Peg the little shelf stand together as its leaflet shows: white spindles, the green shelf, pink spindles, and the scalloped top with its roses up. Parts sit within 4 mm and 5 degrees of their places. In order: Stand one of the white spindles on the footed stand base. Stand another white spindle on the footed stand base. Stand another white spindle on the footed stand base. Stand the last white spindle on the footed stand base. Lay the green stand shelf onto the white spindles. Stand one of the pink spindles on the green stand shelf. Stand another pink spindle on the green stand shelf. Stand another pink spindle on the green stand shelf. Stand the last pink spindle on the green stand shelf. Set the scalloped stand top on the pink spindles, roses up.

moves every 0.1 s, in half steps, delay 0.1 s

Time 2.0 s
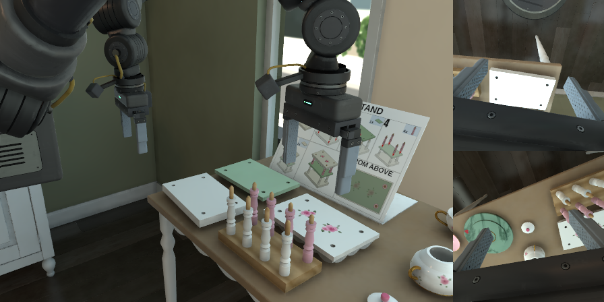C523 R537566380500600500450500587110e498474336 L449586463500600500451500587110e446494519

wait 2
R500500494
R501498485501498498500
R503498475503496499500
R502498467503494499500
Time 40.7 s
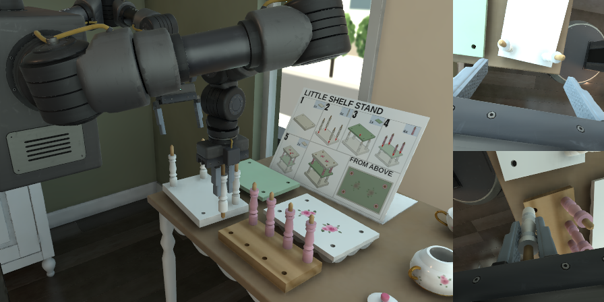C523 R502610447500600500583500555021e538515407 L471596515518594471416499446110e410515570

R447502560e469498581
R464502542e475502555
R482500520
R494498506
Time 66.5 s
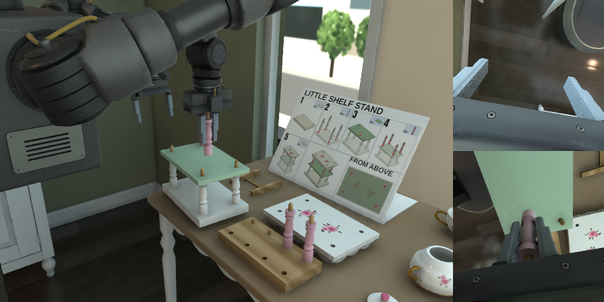C523 R489589478501600499583500556021e523497430 L441604567512598484421500439110e374517580

R417490569e436496575
R420494568502502501500
R426494564500502500500
R438498551
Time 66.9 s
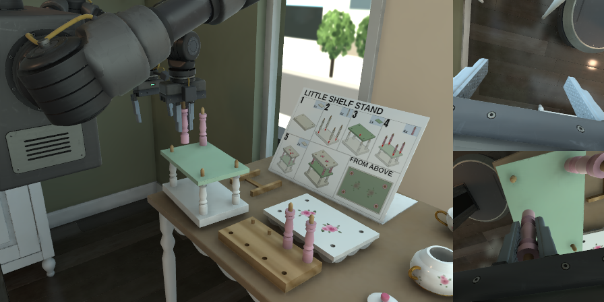C523 R473587492500600500584500554021e510496445 L441604567512598484421500439110e374517580

R456498535
R479500518
hold
hold
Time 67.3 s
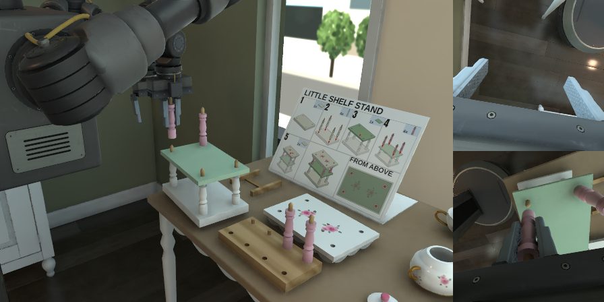C523 R465587499500600500584500554021e501496454 L441604567512598484421500439110e374517580

hold
hold
R496508503
R494516506
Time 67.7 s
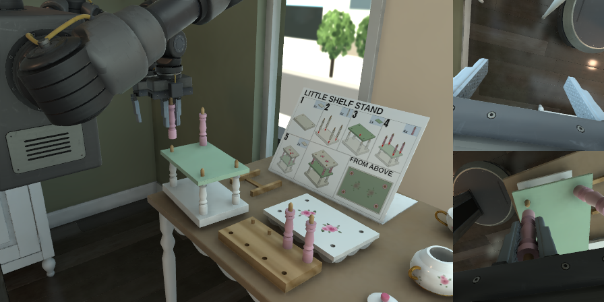C523 R466587499500600500584500554021e501496454 L441604567512598484421500439110e374517580

R495524509
R495526509
R497526505
R497522501
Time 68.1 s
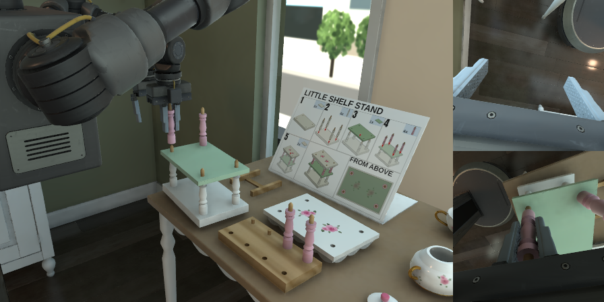C523 R464592501500600500584500554021e500499456 L441604567512598484421500439110e374517580

R500522500
R500524500
R500524500
R500520500
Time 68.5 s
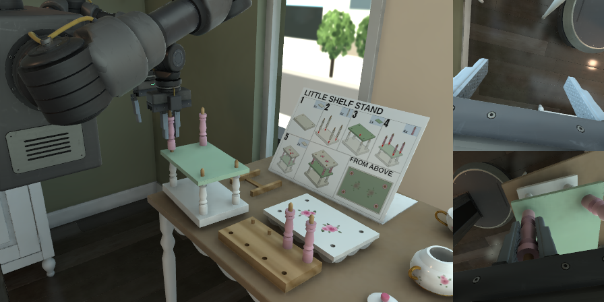C523 R464597501500600500584500554021e500503457 L441604567512598484421500439110e374517580

R500512500
hold
R501506498
hold
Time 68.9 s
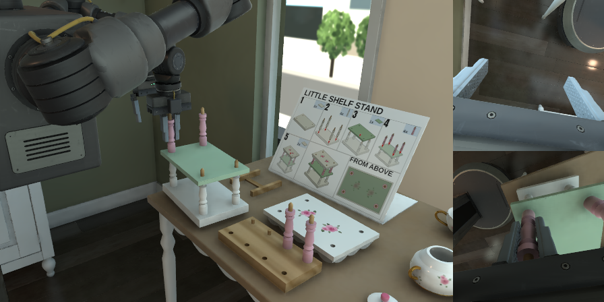C523 R464598501500600500584500554021e500504458 L441604567512598484421500439110e374517580

hold
R501506498500500500517
hold
hold
R500504500
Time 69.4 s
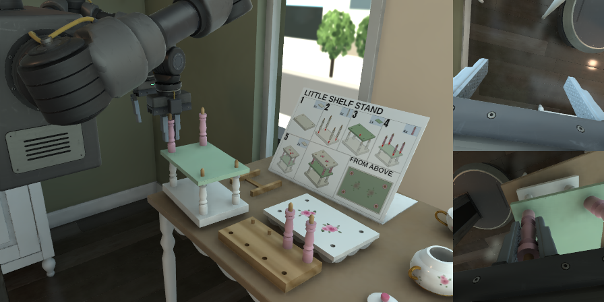C523 R464598501500600500584500554028e501505457 L441604567512598484421500439110e374517580

hold
hold
R498490499
R500474500
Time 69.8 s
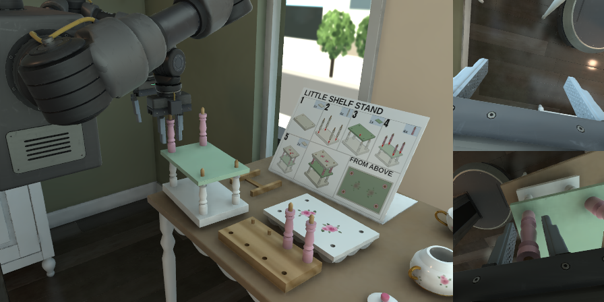C523 R464599501500600500584500554038e500505458 L441604567512598484421500439110e374517580

R503450499
R503428499
R511426488500500500503
R531448469
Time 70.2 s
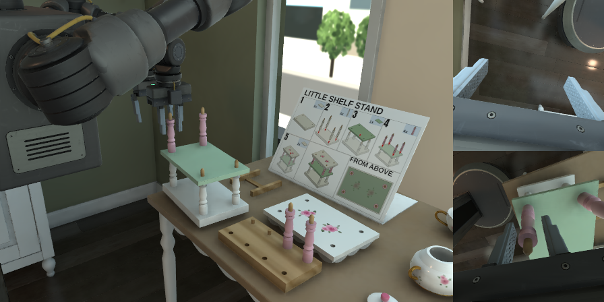C523 R465590501500600500584500554038e500499455 L441604567512598484421500439110e374517580

R557476447
R575500434
R583512427500498500500e572498427
R582522424500496500500e569504424
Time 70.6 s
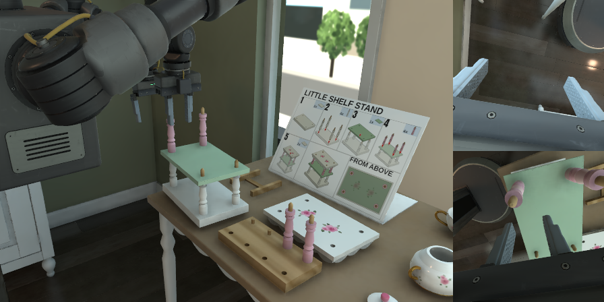C523 R474584492500600500584499554041e509494445 L441604567512598484421500439110e374517580

R582524424500496500500
R581526423497496501500
R582528424497496501500
R581530426500496500500
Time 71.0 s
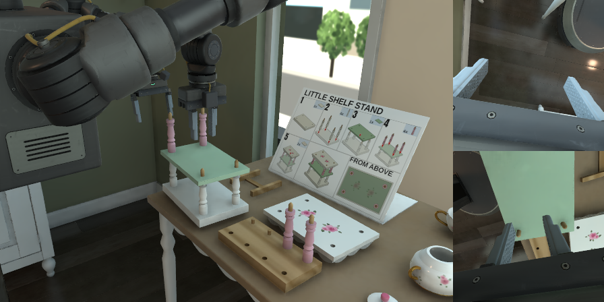C523 R490588477500600500583500556041e523496429 L441604567512598484421500439110e374517580

R581530426500496500500
R582528424500496500500
R581528423e536518408
R581526426500496500500
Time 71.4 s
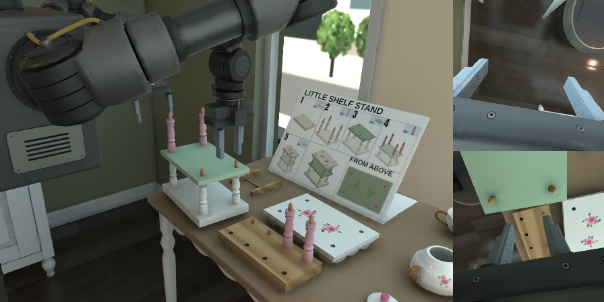C523 R507594461500600500581500559041e533501411 L441604567512598484421500439110e374517580

R581524426
R582524424
R582522424499498497500
R581518426
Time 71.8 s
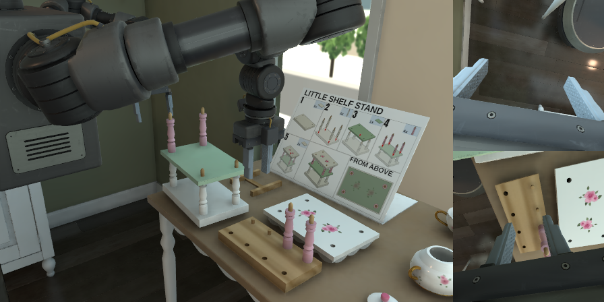C523 R523599446499600500580500560041e538505392 L441604567512598484421500439110e374517580

R569512437500498500500e503508428
R551506453
R531502472
hold
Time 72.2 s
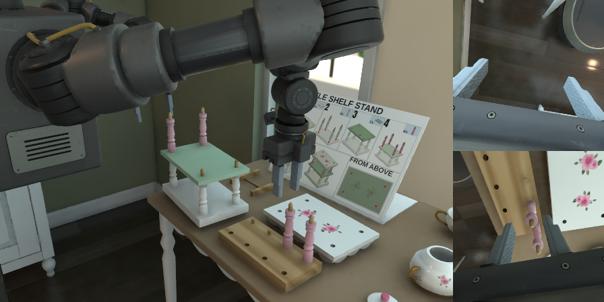C523 R536602434499600500579500561041e539508377 L441604567512598484421500439110e374517580

hold
hold
R500500500
hold
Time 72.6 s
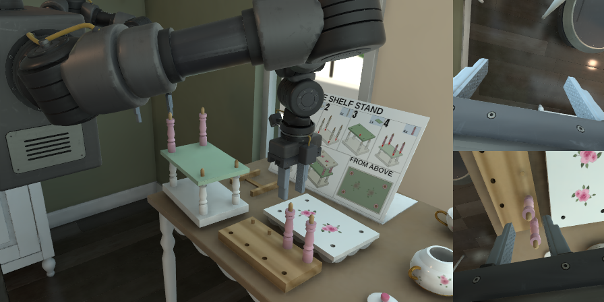C523 R539602432500600500579500561041e539508376 L441604567512598484421500439110e374517580

R501512498
R500528500
R500554500
R500574500
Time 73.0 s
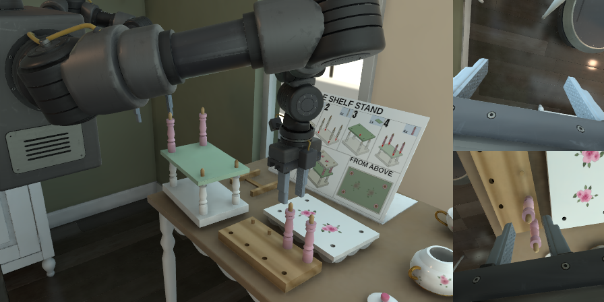C523 R539605431500600500579500561041e540510376 L441604567512598484421500439110e374517580

R501586498
R500584500501500498500
R500566500
R498542499501500498460
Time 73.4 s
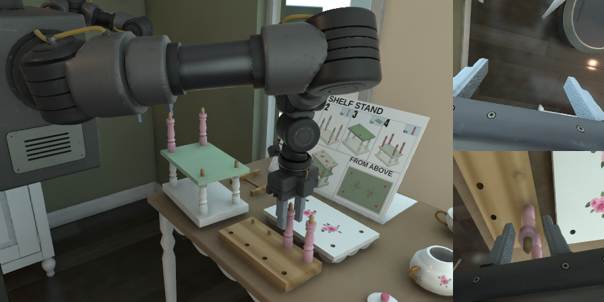C523 R539623432500600500579500561041e542520379 L441604567512598484421500439110e374517580

R500522500
R500512500
hold
hold
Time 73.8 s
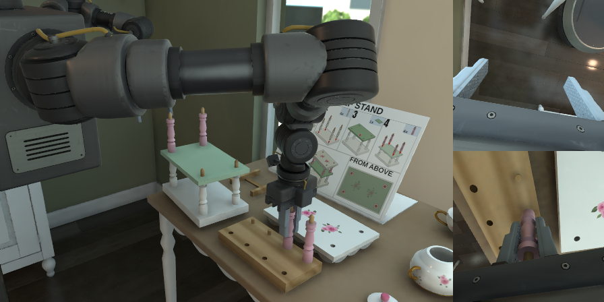C523 R539627432501600500579499561021e542524380 L441604567512598484421500439110e374517580

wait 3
R500490500
R500472500
R498448504
R493432508
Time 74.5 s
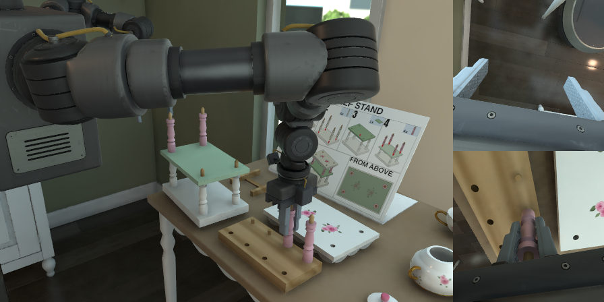C523 R539625432501600500579499561021e542523380 L441604567512598484421500439110e374517580

R480424528
R467422548497502501500
R458424564497504501500
R453428573500506500500
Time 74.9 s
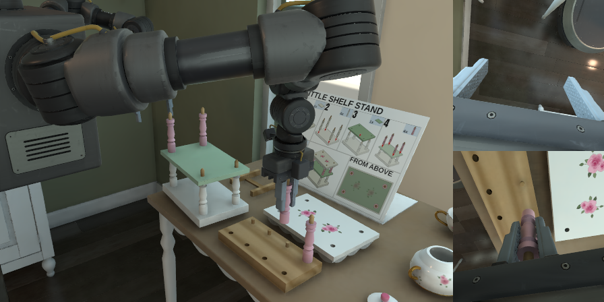C523 R537612435501600501579499561021e541514382 L441604566512598484421500439110e374517580

R449434577500506500500
R447440576500506500500
R448444579500506500500e473452579
R445448584500506500500e462440586
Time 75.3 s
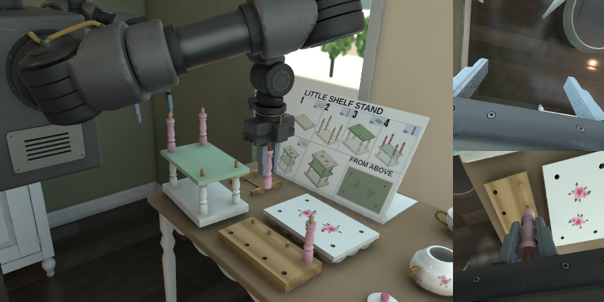C523 R527598450501600500581499558021e538506396 L441604567512598484421500439110e374517580

R443456587500506500500e456446588
R444466586e459466583
R455480566e470486563
R471490545
